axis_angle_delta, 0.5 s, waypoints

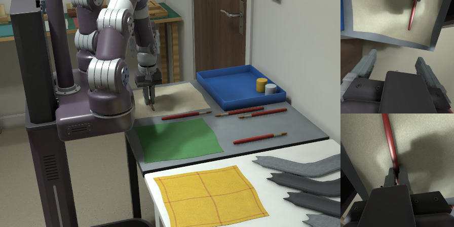R 244 143 14, 0 5 -100, 100 0 0, 11. L 282 337 145, 0 -26 -97, -100 0 0, 94. Base. Camera -84 -1514 766, 22 87 -43, 96 -26 -5

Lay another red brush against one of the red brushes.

right position: 0.1 0.1 0.0; rotation: 0.86 -0.49 -0.15 0.6; gripper: 2.2
left position: 0.1 0.0 0.0
base: 0.0 0.0 0.0
